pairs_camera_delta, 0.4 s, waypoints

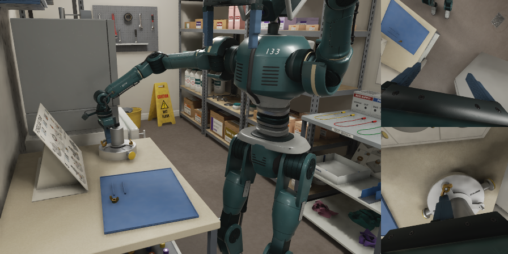R -384 63 1458, 5 93 37, -50 -30 82, 0. L 84 -184 670, 0 95 30, 71 22 -67, 110. Base. Camera 594, 0 -95 -31

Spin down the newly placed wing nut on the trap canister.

R: position x=-40 y=+6 z=-18 rotation rx=-0.5 ry=-0.3 rz=+0.3 grip=+1 | L: position x=+0 y=+1 z=+0 | base forward=-1 left=+0 turn_left=+0.0
